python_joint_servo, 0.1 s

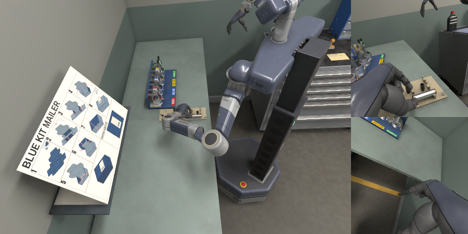R joints 74 81 -56 96 86 -102 -6, 421 -366 243, -24 -11 -97, 87 41 -26, 96, tips 15 -12 123, 21 106 124, 4 106 125, -13 107 122, -28 104 102. L joints 99 72 -110 90 136 -71 -68, 321 286 56, -21 -53 -82, -63 71 -30, 9, tips 15 -30 125, 15 -64 125, 6 -44 74, -10 -40 66, -22 -39 59. Torso joints 591. Base. Camera -249 936 1074, 47 -43 -77, -75 -66 -9
right.servo_j([1.287, 1.406, -0.980, 1.684, 1.497, -1.789, -0.109])
right.gripper.move(0.096)
right.move_thumb(0.015, -0.012, 0.123)
right.move_index(0.021, 0.106, 0.124)
right.move_middle(0.004, 0.106, 0.125)
right.move_ring(-0.013, 0.107, 0.122)
right.move_little(-0.028, 0.104, 0.102)
left.servo_j([1.735, 1.254, -1.917, 1.579, 2.379, -1.244, -1.192])
left.gripper.move(0.009)
left.move_thumb(0.015, -0.030, 0.125)
left.move_index(0.015, -0.064, 0.125)
left.move_middle(0.006, -0.044, 0.074)
left.move_ring(-0.010, -0.040, 0.066)
left.move_little(-0.022, -0.039, 0.059)
torso.move(0.591)
base.move(0.000, 0.000, 0.000)

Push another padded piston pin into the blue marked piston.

right.servo_j([1.288, 1.406, -0.979, 1.685, 1.497, -1.789, -0.109])
left.servo_j([1.735, 1.245, -1.924, 1.580, 2.368, -1.240, -1.196])
left.gripper.move(0.010)
left.move_index(0.015, -0.065, 0.125)
left.move_middle(0.006, -0.043, 0.073)
left.move_little(-0.021, -0.039, 0.059)
